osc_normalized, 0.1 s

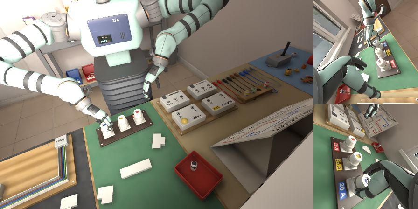R 444 -124 61, 0 -1 -100, 69 72 -1, 42, tips 13 12 104, 18 67 106, 3 67 105. L 411 110 151, 0 0 -100, -61 79 0, 70, tips 13 2 105, 18 -81 105, 3 -80 106. Base. Camera 946 19 584, -71 13 -69, 27 96 -9

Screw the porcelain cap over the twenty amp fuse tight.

[-0.001, -0.004, -0.005, 0.006, -0.003, 0.203, -0.05, 0.000, 0.000, 0.000, 0.000, 0.000, 0.000, 0.000, 0.000, 0.000, 0.000, 0.000, 0.000, 0.000, 0.000, 0.000, -0.73, 0.000, 0.000, 0.000, 0.000, 0.000, 0.000, 0.000, 0.000, 0.000, 0.000, 0.000, 0.000]
